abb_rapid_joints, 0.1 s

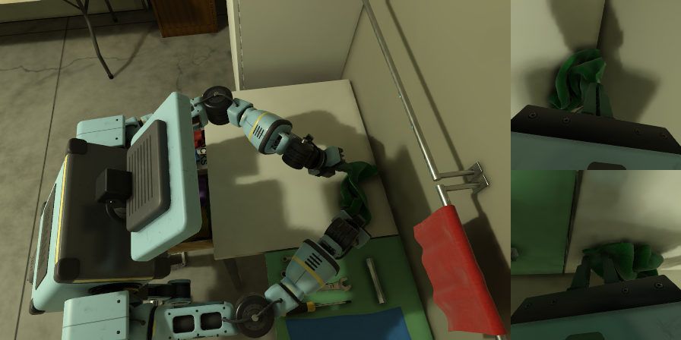R joints 121 10 -77 48 73 -58 7, 796 -65 139, 53 30 -79, -49 87 0, 21. L joints 127 21 -84 75 45 -63 -32, 782 94 234, 81 -7 -58, 57 -5 82, 3. Torso joints 253. Base. Camera 425 -345 1212, 6 44 -90, 99 -16 -1
T_ROB_R: MoveAbsJ [120.6,10.5,-77.1,47.6,73.1,-57.9,7.4], vmax, fine, tool0;
T_ROB_R: g_MoveTo 20.8;
T_ROB_L: MoveAbsJ [127.4,20.5,-83.9,75.2,44.7,-62.7,-31.7], vmax, fine, tool0;
T_ROB_L: g_MoveTo 2.8;
Set_torso [253.3];
Set_base [0.0,0.0,0.0];

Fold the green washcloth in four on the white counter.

T_ROB_R: MoveAbsJ [120.3,10.5,-77.2,47.4,72.9,-57.5,7.1], vmax, fine, tool0;
T_ROB_R: g_MoveTo 18.7;
T_ROB_L: MoveAbsJ [127.4,20.4,-83.9,75.0,44.7,-62.7,-31.7], vmax, fine, tool0;
T_ROB_L: g_MoveTo 0.5;
